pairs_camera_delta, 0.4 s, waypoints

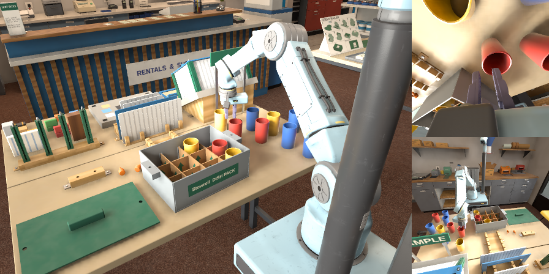R 89 -87 1229, 4 87 49, 99 -8 7, 20. Base. Camera 661, -3 -87 -50

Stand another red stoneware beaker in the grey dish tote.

position x=+5 y=+33 z=+20
